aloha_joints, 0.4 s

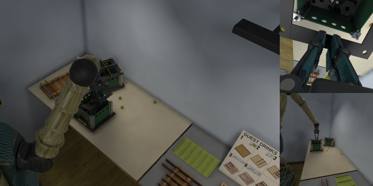R joints 170 24 -11 121 -41 -58 -37, 527 -471 1012, -16 -18 -97, 75 -66 -1, 13. Torso joints 535. Base. Camera -675 -595 2332, 69 -7 -72, -2 -100 8
[2.961, 0.426, -0.195, 2.109, -0.710, -1.015, -0.651, 0.12, 0.535, 0.000, 0.000, 0.000]

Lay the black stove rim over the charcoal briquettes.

[2.962, 0.411, -0.297, 2.154, -0.612, -0.828, -0.772, 0.00, 0.536, 0.000, 0.000, 0.000]
